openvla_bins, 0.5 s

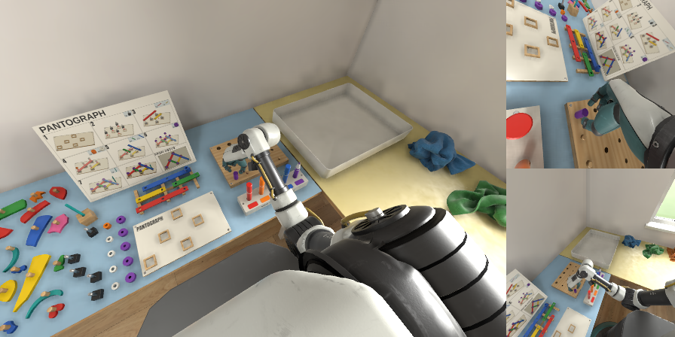R -70 8 760, -1 57 82, -98 -16 10, 15, tips 15 25 124, 15 68 125, 6 44 75, -10 40 66, -22 39 59. Base. Head -29 54. Camera 702, 1 -57 -82

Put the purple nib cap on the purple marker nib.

128 134 136 128 128 128 17 128 133 128 128 122 128 128 128 128 128 128 128 128 128 128 128 128 128 128 128
